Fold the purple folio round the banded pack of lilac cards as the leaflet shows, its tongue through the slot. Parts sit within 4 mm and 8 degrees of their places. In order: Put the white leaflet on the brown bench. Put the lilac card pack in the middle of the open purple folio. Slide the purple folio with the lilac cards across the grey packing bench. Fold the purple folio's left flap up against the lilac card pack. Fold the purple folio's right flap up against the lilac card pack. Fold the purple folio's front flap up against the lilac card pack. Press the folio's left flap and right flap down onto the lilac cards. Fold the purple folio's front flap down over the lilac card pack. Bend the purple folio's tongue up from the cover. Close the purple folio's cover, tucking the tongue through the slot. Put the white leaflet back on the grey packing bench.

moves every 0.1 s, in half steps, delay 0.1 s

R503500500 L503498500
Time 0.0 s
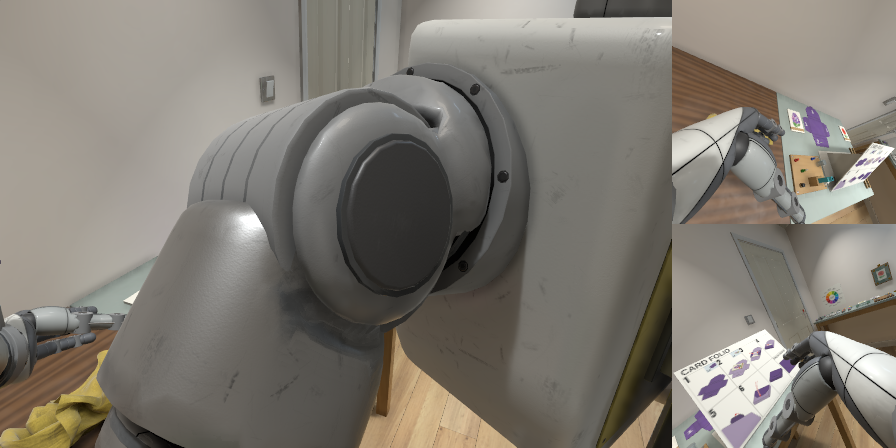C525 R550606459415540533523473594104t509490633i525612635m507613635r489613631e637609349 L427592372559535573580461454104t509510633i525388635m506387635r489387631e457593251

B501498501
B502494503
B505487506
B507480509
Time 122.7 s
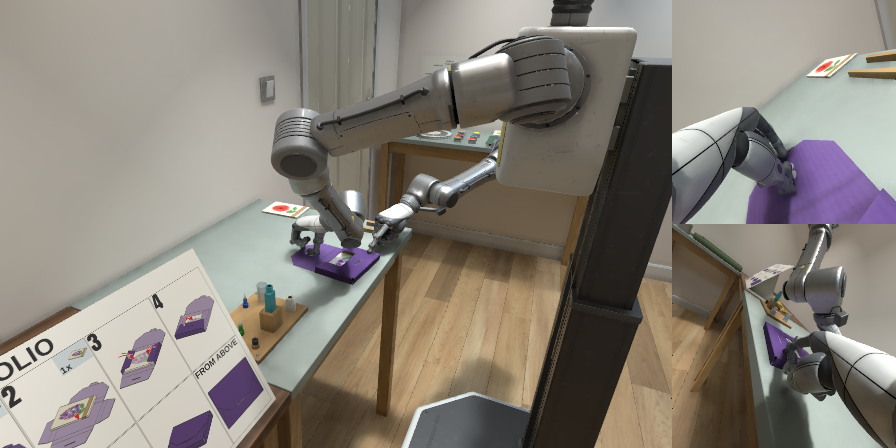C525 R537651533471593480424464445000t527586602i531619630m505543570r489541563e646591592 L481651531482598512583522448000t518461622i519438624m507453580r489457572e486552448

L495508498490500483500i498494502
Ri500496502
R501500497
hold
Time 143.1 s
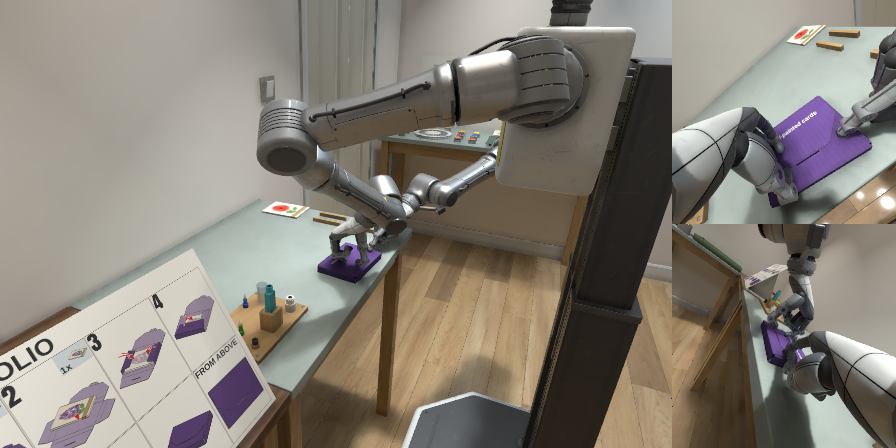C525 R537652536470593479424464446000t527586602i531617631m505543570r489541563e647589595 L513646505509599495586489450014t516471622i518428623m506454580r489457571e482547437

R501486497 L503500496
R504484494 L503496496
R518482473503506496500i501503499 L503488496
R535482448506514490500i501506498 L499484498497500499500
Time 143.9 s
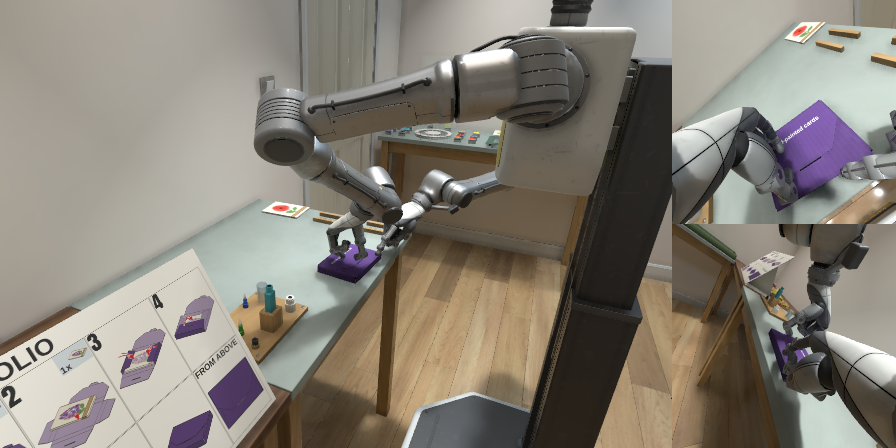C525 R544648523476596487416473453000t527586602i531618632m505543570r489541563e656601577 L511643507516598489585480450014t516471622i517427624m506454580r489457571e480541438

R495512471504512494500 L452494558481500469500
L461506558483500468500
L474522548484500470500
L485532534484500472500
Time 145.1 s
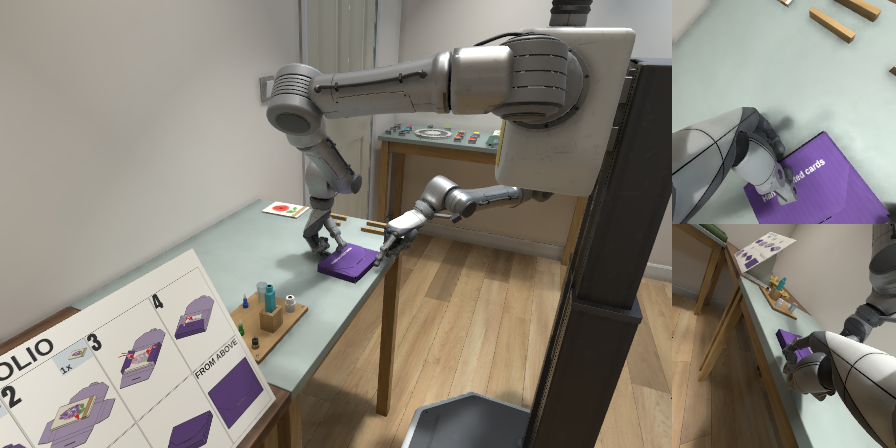C525 R544651516480598491411478460000t527586602i531618631m505543570r489541563e656608565 L501648522549582470571443458014t516471622i518428624m506453580r489457571e485534457

R490506498 L497456499
R492502502 L498442496
R493500503 L494438492503498505500
R493500503 L488440484505498511500e488450475
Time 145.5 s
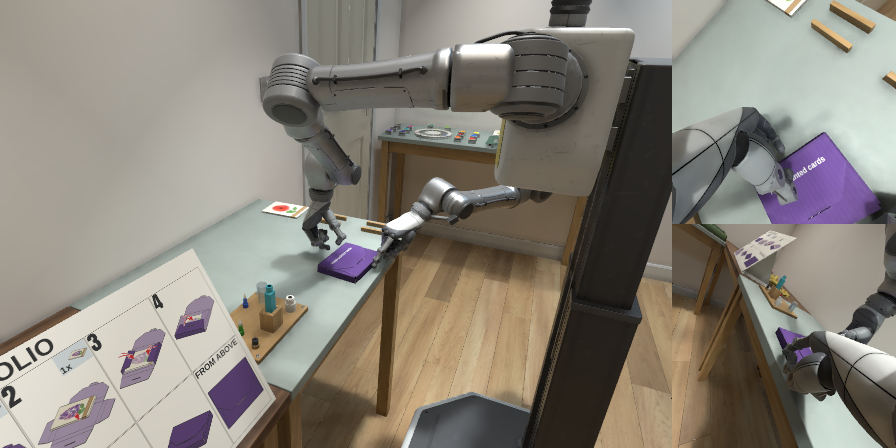C525 R542652516480598491411478460000t527586602i531618631m505543570r489541563e654609565 L501641522549582470571443458014t516471622i517427624m506453580r489457571e484529456

R490498503e492498502 L478432473508498512500e486438462
R488498503e484502508 L471420463508498512500
R483500506e477506511 L465418450508498512500
R477498509 L461422441506498513500
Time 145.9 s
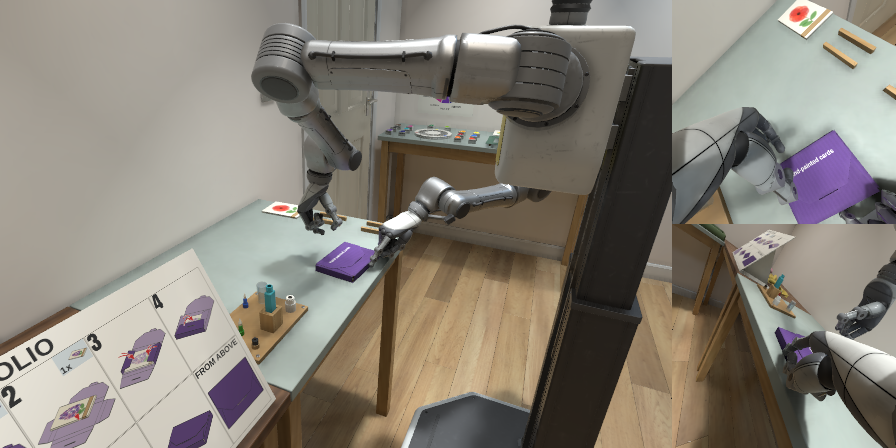C525 R540652518480597491411478460000t527586602i531618631m505543570r489541563e652609566 L497627517542587475576451457014t516471622i517427624m506453580r489457571e481516448

R470498512 L461426437506498513500
R466498516 L461428437506498513500
R455498522 L461430437506498513500
R446498526 L461430437506498513500e506448415
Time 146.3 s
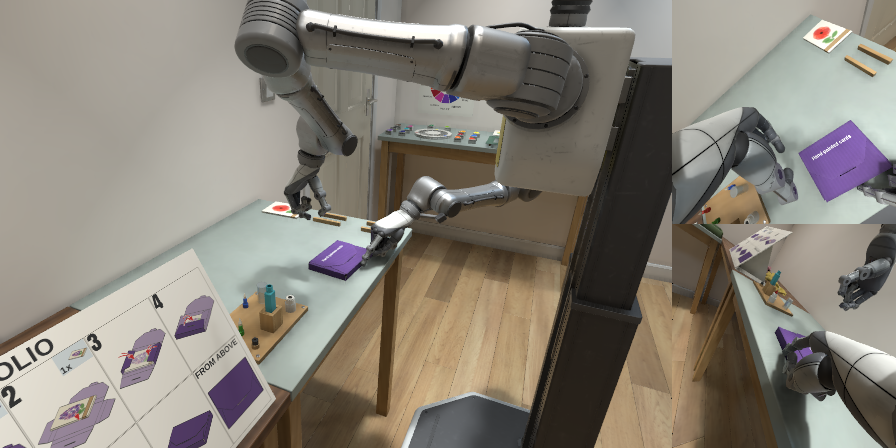C525 R534652520480598491411478460000t527586602i531618631m505543570r489541563e646609568 L488612506534592481581461456014t516471622i517427624m506453580r489457571e479504431

R439498529 L462430434506498513500e512448414
R437498530 L462428434507498514500e517452410
R437498530 L463432431507498514500e521460410
R437496530 L465434431506498513500e526464410
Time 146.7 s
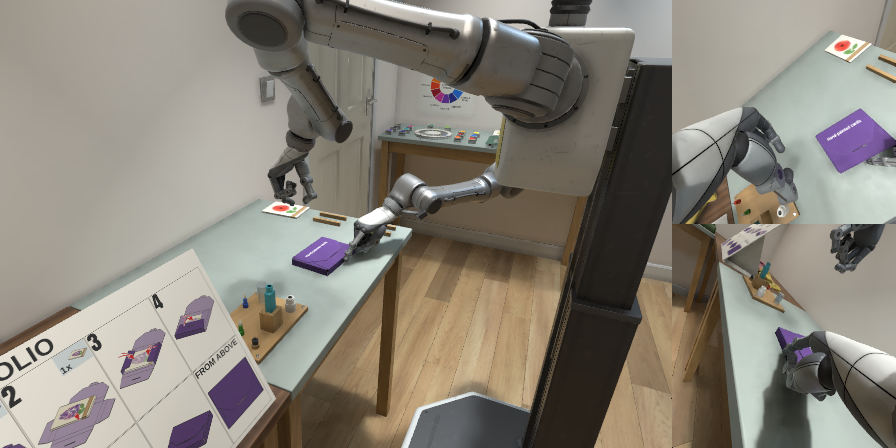C525 R522652526480598491411478460000t527586602i531618631m505543570r489541563e635608573 L479598493525596486585472455014t516471622i517427624m506453580r489457571e481494412

R437498530 L465436431506498513500e530470410
R439498529 L465436428506498513500e536472409
R439498529 L465436428506498513500
R439498529 L466436430506498513500
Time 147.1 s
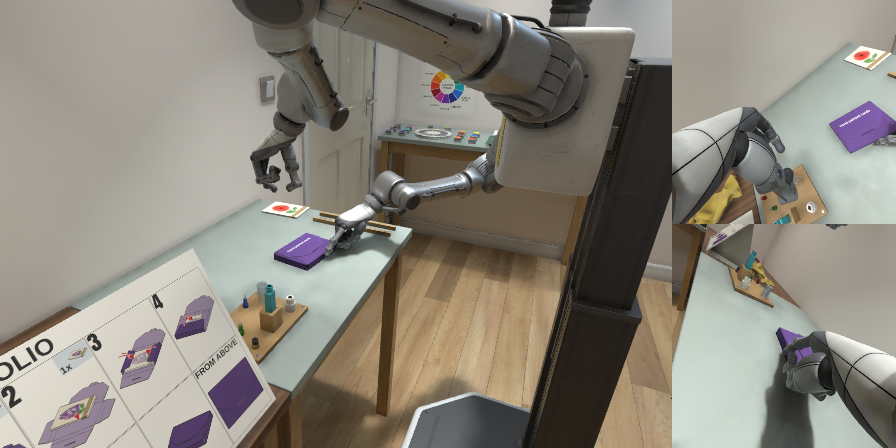C525 R508652532480598491411478460000t527586602i531618631m505543570r489541563e622606577 L471585479516598492588482455014t516471622i517427624m506453580r489457571e487487392

R439498529 L469440435507498514500
R440498531 L474448441507498514500
R438498532 L480458454505496515500
R440498531 L486470467504496513500
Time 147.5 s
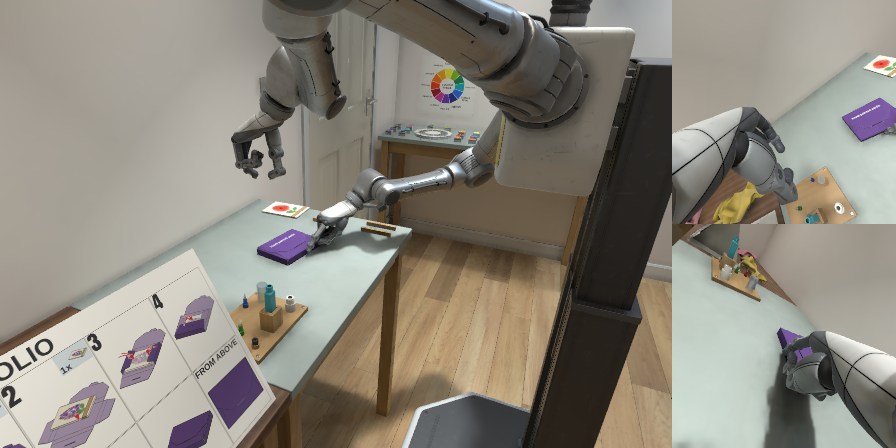C525 R495652538480598491411478460000t527586602i531618631m505543570r489541563e610602580 L464573465506600497589493456014t516471622i517427624m506453580r489457571e497485374

R445498529 L494482483
R456496523
R468496517 L503498501500500500500
R479498512
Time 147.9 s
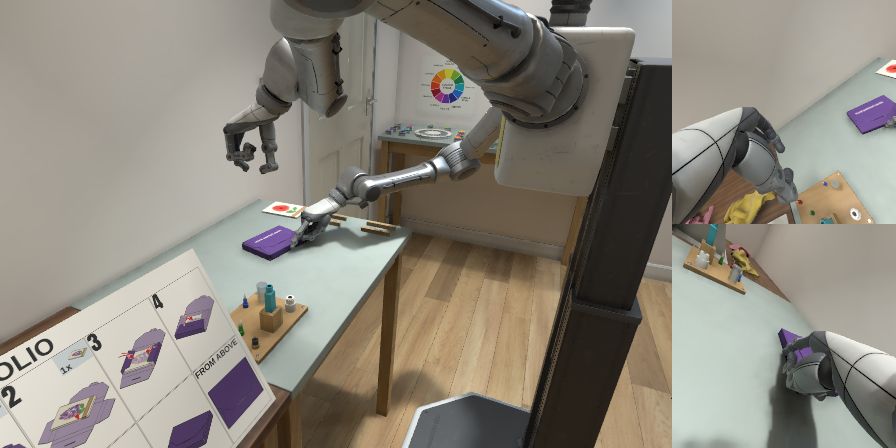C525 R483652544480598491411478460000t527586602i531618631m505543570r489541563e599598582 L461569461500600499590500457014t516471622i517427624m506453580r489457571e501485368

hold
R499498503
hold
hold
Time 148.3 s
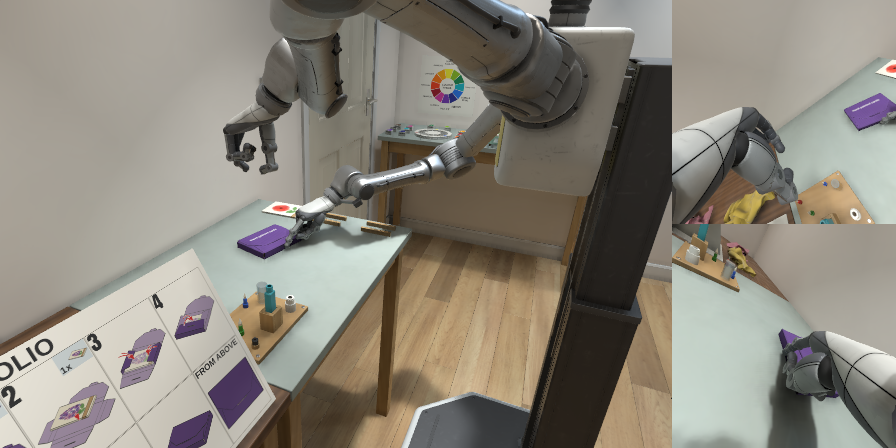C525 R480652546480598491411478460000t527586602i531618631m505543570r489541563e596596582 L461569461500600499590500457014t516471622i517427624m506453580r489457571e501485368

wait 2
R504498500 L504498503
R505498502 L506496504
L506496504
hold
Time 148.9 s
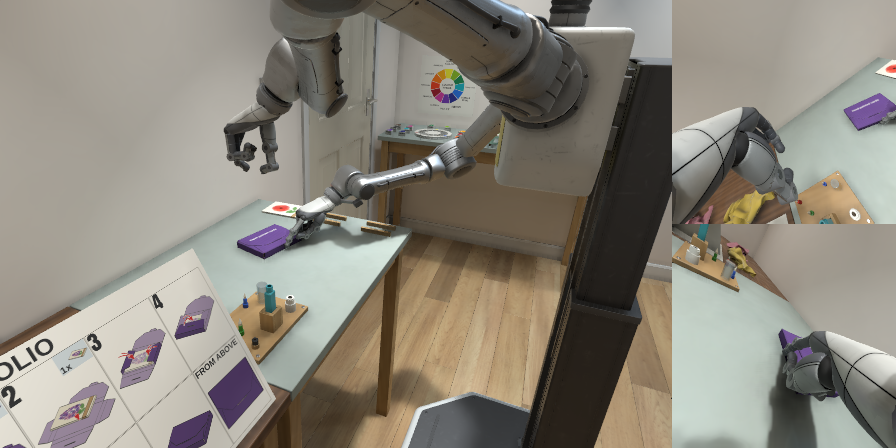C525 R480652546480598491411478460000t527586602i531618631m505543570r489541563e597596582 L462569461500600499590500457014t516471622i517427624m506453580r489457571e501485368

hold
L503498501
Lt500500501
Lt499505505i500492506m500499505r500501503
Lt496517512i499479512m499490531r500503519
Lt494531511i502468510m499461550r498480549
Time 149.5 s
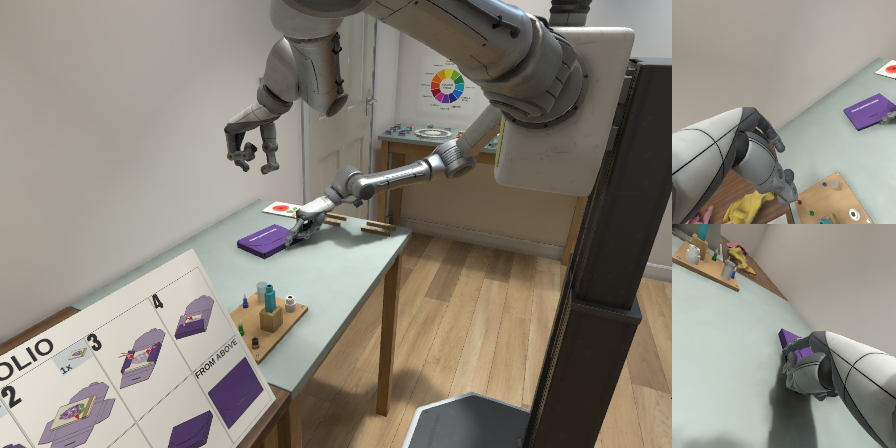C525 R481652546480598491411478460000t527586602i531618631m505543570r489541563e597596583 L462569461500600499590500457019t515474625i517423628m506453583r489457573e501485368

Lt494532506i505471504m498438546r497443556
Li506483500m500444524r498429538
Li506492499m502468505r501448511
Lt499505499m502489500r502481499
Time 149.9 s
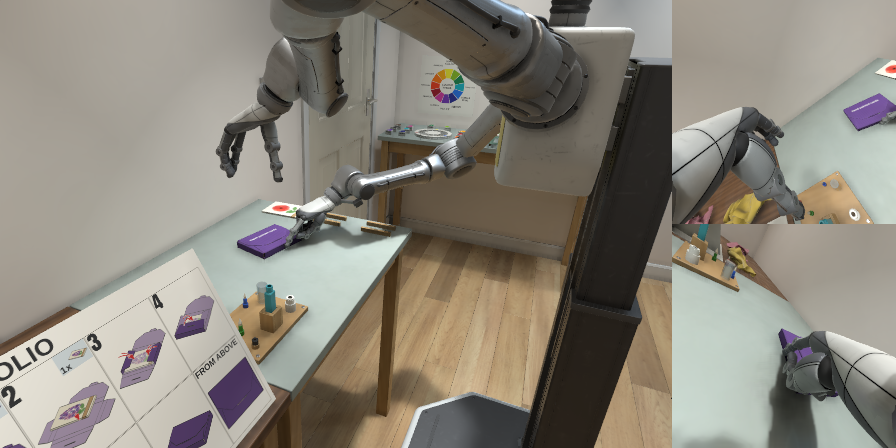C525 R481652546480598491411478460000t527586602i531618631m505543570r489541563e597596582 L462569461500600499590500457100t509507634i522389635m505393636r487399633e501485368

Lr502494499
R505496497 L498496492t501496500i500502500m500504500r501502500
R516492492 L489492472t501491501i500506501m500508500r500506500e516496481
R525484492 L478486449500502500500t502489501i500508500m500511500r500510500e531496463
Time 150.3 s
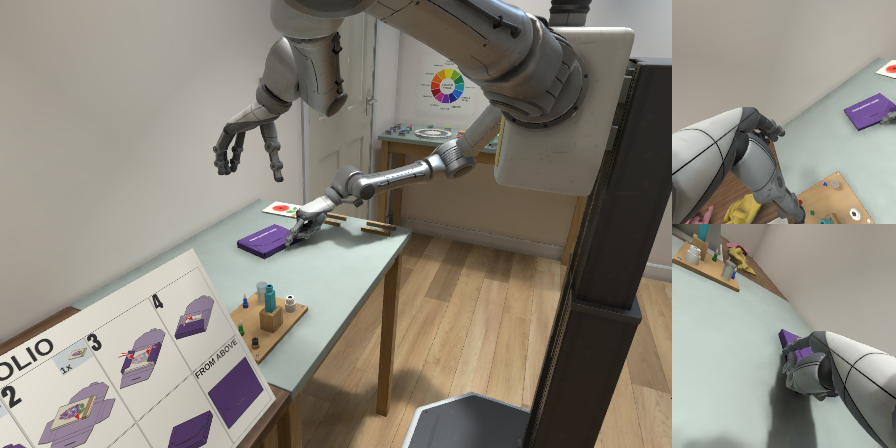C525 R481652546480598491411478460000t527586602i531618631m505543570r489541563e597596582 L461569460500600499590499457100t509507634i525391636m506390635r489390632e501485368

R533468500 L467480422t502490500i500506499m500511500r500511500e546502447
R538450511499500503500 L460478406t502490500m500511500r500511500e553508439
R551436522 L457478401t502490500i500505499m500511500r500511500e555510443
R561432535497500504500 L455478402500502500500t502490500i500507500m500511500r500511500
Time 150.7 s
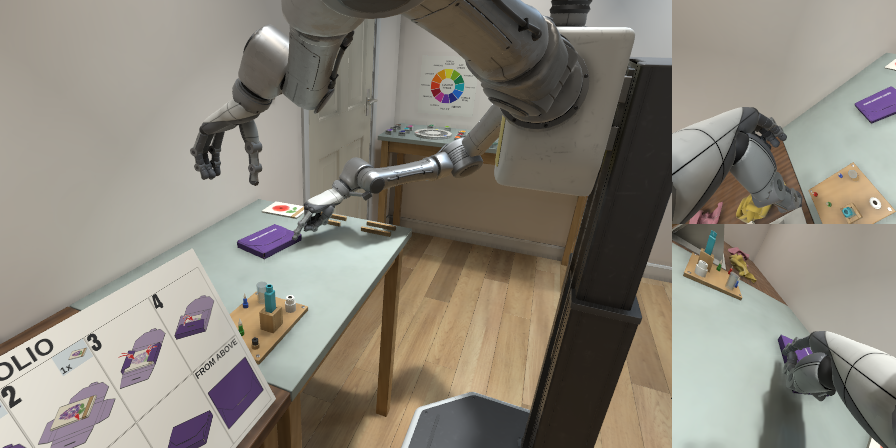C525 R488644546479597491411477460000t527586602i531618631m505543570r489541563e603596585 L453565444500600500590499456076t511494634i525400636m506404635r489404632e510486357

R569440551 L456478404t502489500i500510500m500511500r500511500
R572454563497500504500 L456482404t502490500i500510500m500511500r500511500
R572464572 L457488401497500499500t501491500i500511500m500505500r500505500
R572472576497498504500 L459494400t500498500i500511500m500505500r500505500
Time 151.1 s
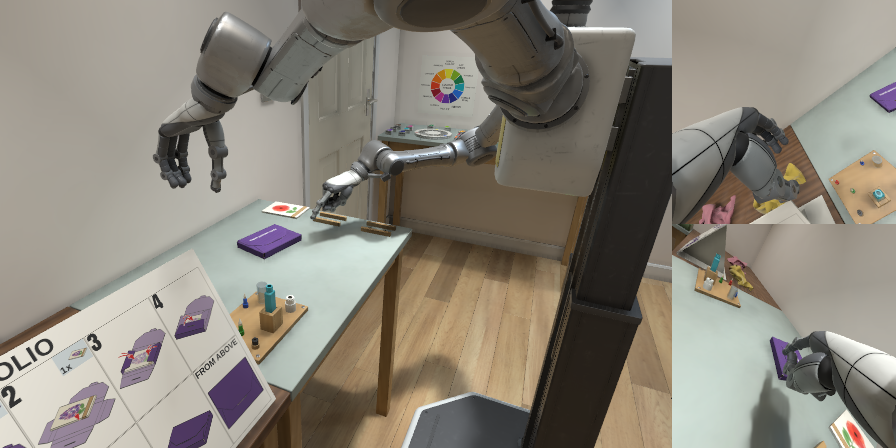C525 R501633557476597490412474460000t527586602i531618631m505543570r489541563e617590596 L444562424501600500589499455051t513481634i525411636m506418635r489417632e521489347

R573474578 L459498400t500498500i500505500
R574474580496500502500 L460500397500502500500t500499500i500505500
R573472578496500502500 L460502397t500495499i500503499
R572472576499500503500 L460502397t500501500i500501500
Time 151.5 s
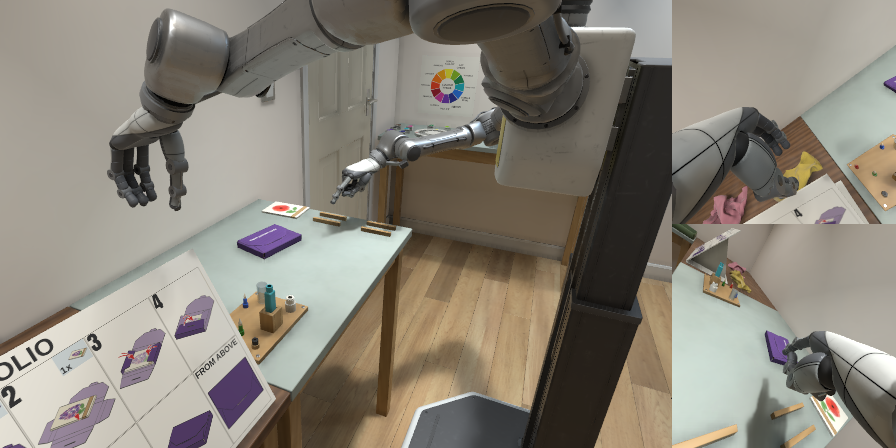C525 R516628572474596488413472460000t527586602i531618631m505543570r489541563e633576607 L435562403502600500589498454042t514479634i525420636m506421635r489421632e527491342

R570472577499500503500 L458502398t500499500i500501500
R572474576499500503500 L459508400497500499500
R573474578499500503500 L461522404497502499500
R570476577e532380525 L465536413
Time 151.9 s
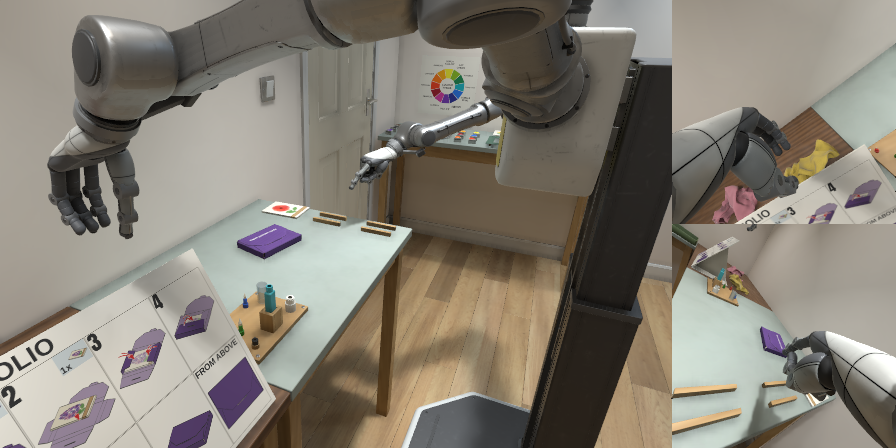C525 R530622588472595488413469461000t527586602i531618631m505543570r489541563e646556615 L426564382503600500589498454040t514477634i524421635m506421635r489421632e528492341

R567476575498500501500e541420507 L473548429
R566476568496500502500 L480552443
R562478559496498502500 L487546460498502501500
R551480551497498504500 L492532470
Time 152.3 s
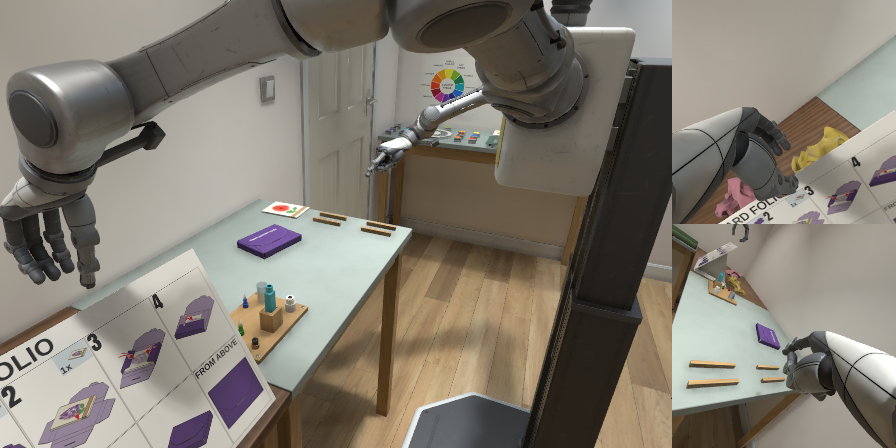C525 R543617603470594487414467462000t527586602i531618631m505543570r489541563e656538617 L420574368503600500588497453040t514477634i524421635m506421635r489421632e523492344

R530488530 L498516486
L500504496
hold
hold
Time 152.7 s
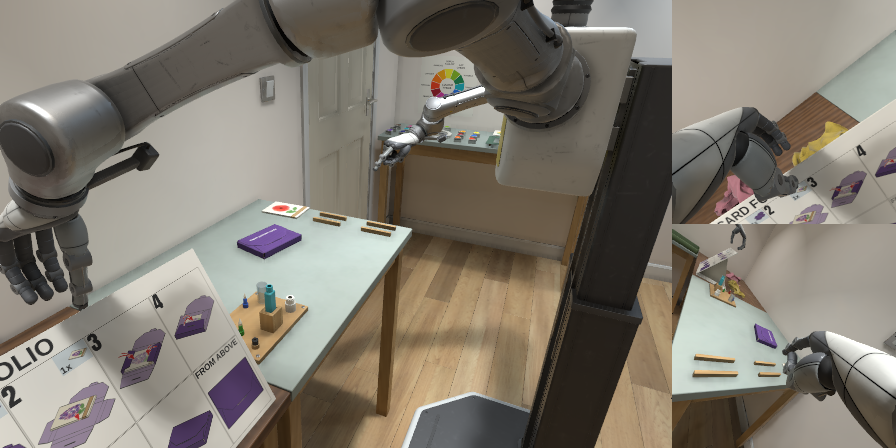C525 R548615608469594486415466461000t527586602i531618631m505543570r489541563e662538615 L420577365503600499588497453040t514477634i524421635m506421635r489421632e520493346

hold
hold
hold
L504496498
hold
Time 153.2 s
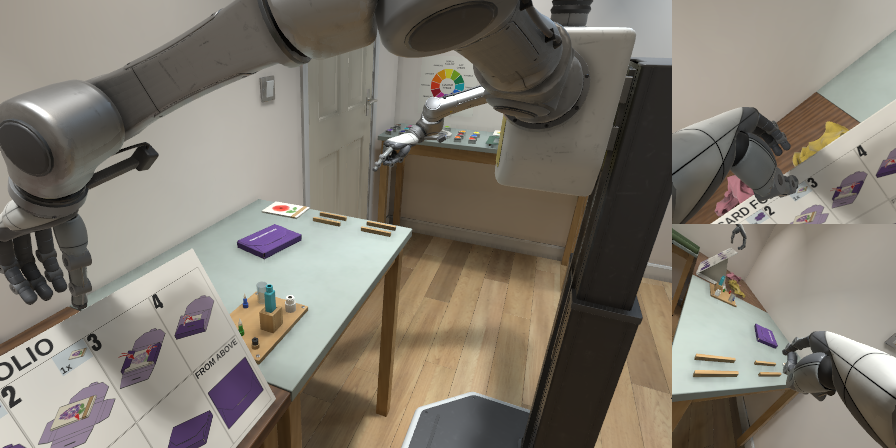C525 R548615608469594486414466461000t527586602i531618631m505543570r489541563e662538615 L419577365503600499588497453040t514477634i524421635m506421635r489421632e520493346

hold
L503500501r500501500
L504514500t500497500i500504500m500504500r500505500
L506530499t501496500i500505500m500505500r500506500
L507542497497498499500t501496500i500505500m500505500r500506500
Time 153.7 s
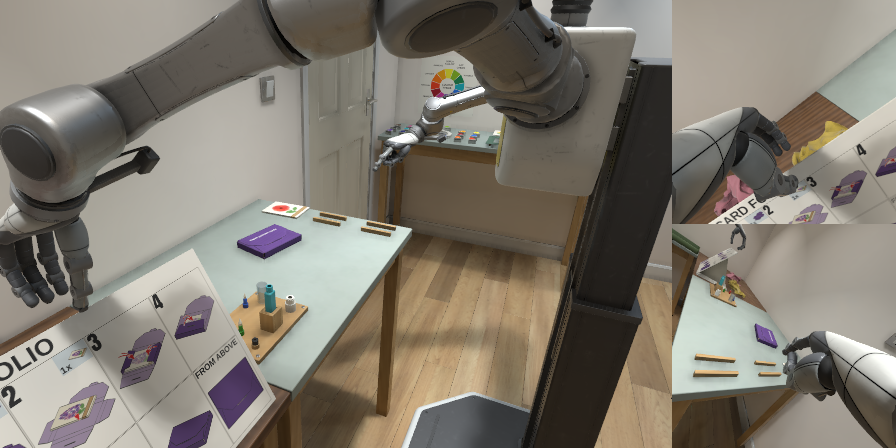C525 R548615608469594486414466461000t527586602i531618631m505543570r489541563e662538615 L420579365503600499588497453037t514476634i524423636m506423635r489424632e520493346

L509548496t501496500i500505500m500505500r500505500
L511542495t501497500i500505500m500505500
L510530497t501497500
L506514499t500499500i500501500m500501500
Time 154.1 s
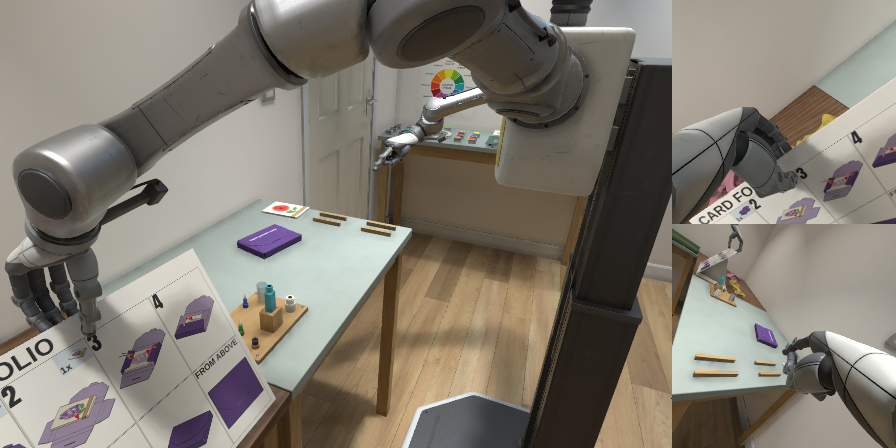C525 R548615608469594486414466461000t527586602i531618631m505543570r489541563e662538615 L421588364503600498588496454026t515471634i524430636m506429635r489429632e518495347

L504504500t500494499i500504499m500502499
Lt500500501i501500500m500501500
Lt500499500i500501500
Lt500494498i500504499m500502499r500505500
Lt500497500i500503500m500502500r500504500
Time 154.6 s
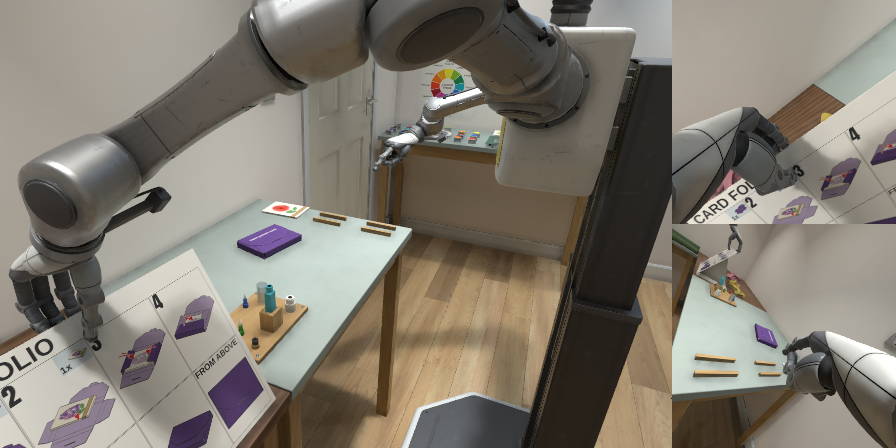C525 R548615608469594486414466461000t527586602i531618631m505543570r489541563e662538615 L421590364503600498588496453022t515469634i525432635m506431635r489430632e517495347

Lt500497500i500504500m500505500r500506500
Li500503501r500506500
Lt500497500i500504500m500505500r500506500
Li500505500m500505500r500506500
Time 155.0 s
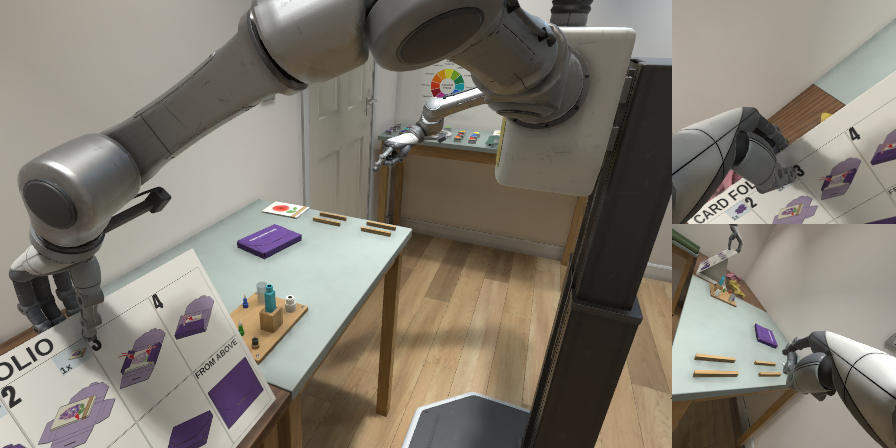C525 R548615608469594486414466461000t527586602i531618631m505543570r489541563e662538615 L421590364503600498588496453013t516465634i525436635m506435635r489436632e517495347

Lt501497500i500505500m500505500r500501499
Lt500497500i500505500m500505500
Lt500497501i500505500m500505500
Lt500497501i500501500m500504500
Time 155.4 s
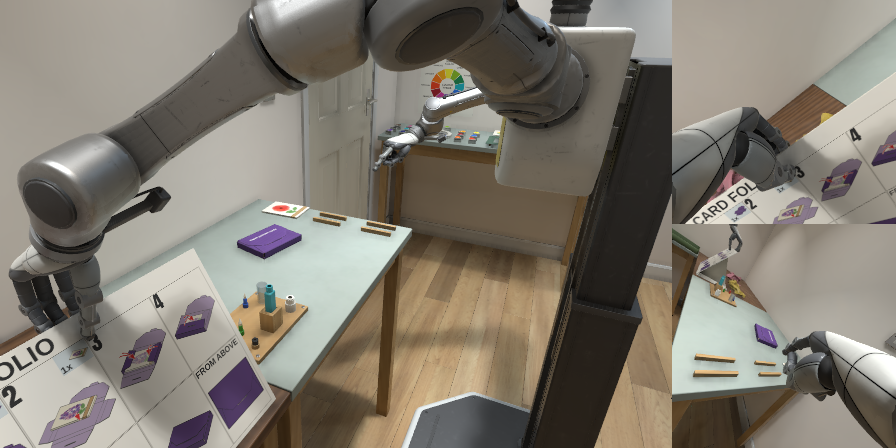C525 R548615608469594486414466461000t527586602i531618631m505543570r489541563e662538615 L421590365503600498588496453005t517462634i525441636m506441635r489439631e517495347

Lt500498500i499503499m500501500
Lt501490496i498507497m500502498r500501500
Lt502483493i498511495m500504497r500502499
Lt502481492i498512495m500505497
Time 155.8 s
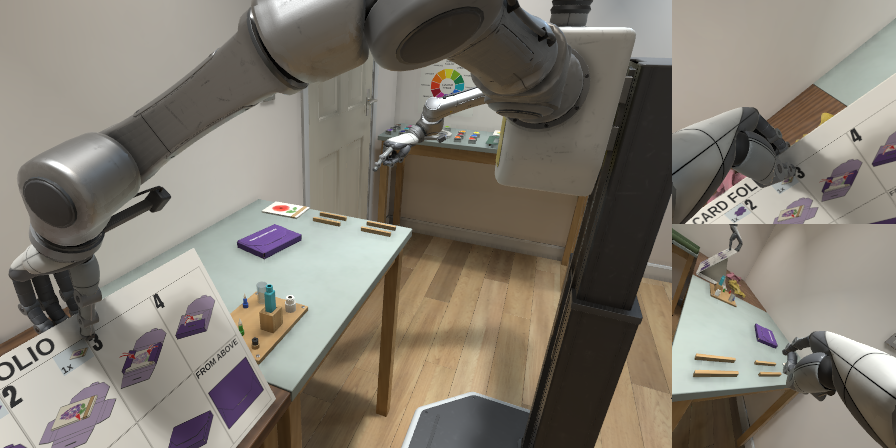C525 R548615608469594486414466461000t527586602i531618631m505543570r489541563e662538615 L421589364503600498588496453002t517461635i525442636m506443636r489439631e517495347

Lt502482493i498512496m500506497
Lt501482493
Lt501483493
Lt501482493i497512495
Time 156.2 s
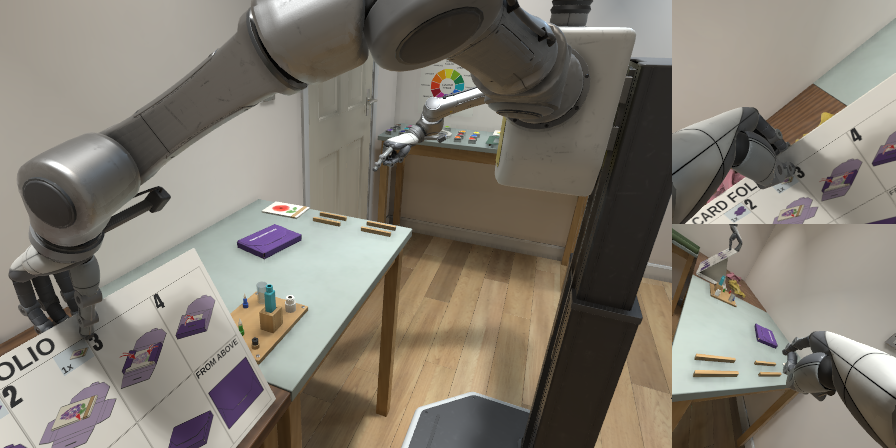C525 R548615608469594486414466461000t527586602i531618631m505543570r489541563e662538615 L421589364504600498588496454000t517460634i525444636m507444635r489440630e517495347

Lt501482493
Lt502482493m499505498
Lt502481493
L509492496t502481493
L520486491t502481493
L531478485t502482493
L534476484t501482493
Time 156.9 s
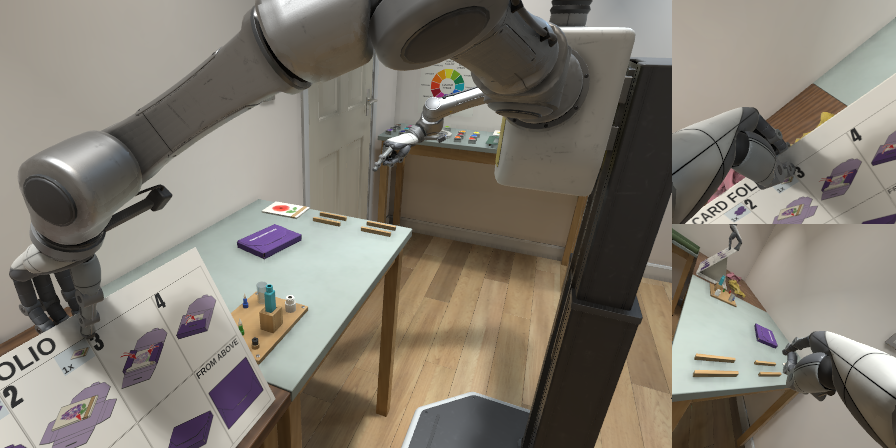C525 R548615608469594486414466461000t527586602i531618631m505543570r489541563e662538615 L423589364504600497588496454000t517459634i525444635m506444635r489440630e519495346

L534468484t501482493
L532456484t501482493
R503500501 L532434484t501482493m500506497
L530408488t501482493
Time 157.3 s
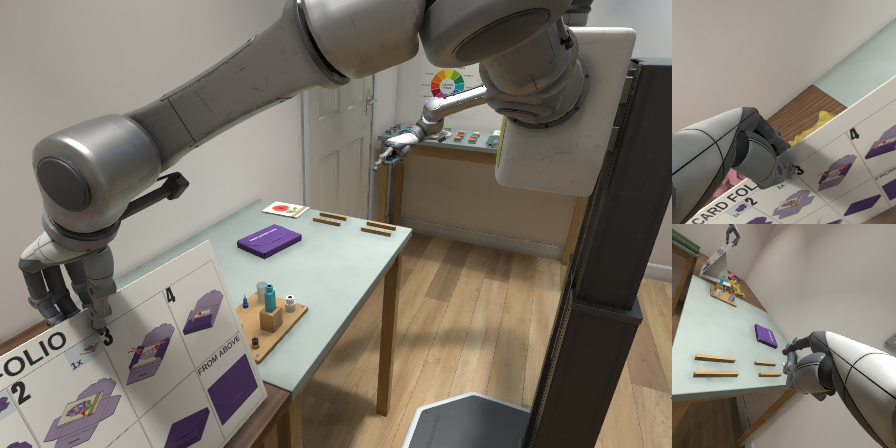C525 R548615608469594486414466461000t527586602i531618631m505543570r489541563e662538615 L429583360503600498588496454000t517459634i525445635m506444635r489440630e528494340

L515390495t501482493
L491386504t501481493i498509496
L473390522t501481493
L468396540t501481493
